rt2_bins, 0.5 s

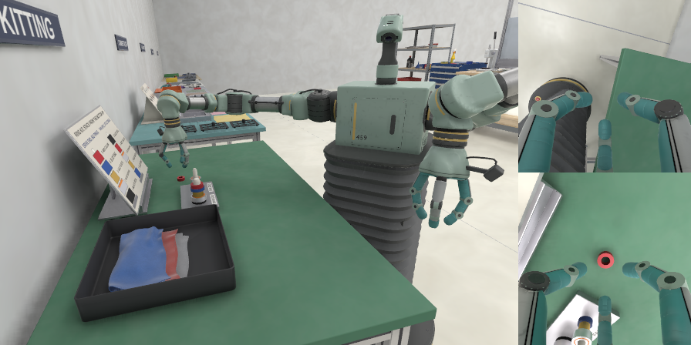R 346 -690 76, 0 0 -100, -82 57 0, 52, tips 0 -34 147, 29 17 146, -30 17 146. L 468 220 140, 17 0 -99, 99 0 17, 38, tips 0 27 146, 23 -13 146, -23 -13 146. Base. Camera 1137 245 481, -77 -53 -37, -55 83 -5

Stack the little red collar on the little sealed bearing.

0 127 126 114 128 128 128 162 128 128 128 128 128 128 128 128 128 128 128 128 128 128 128 188 128 128 128 128 128 128 128 128 128 128 128 128
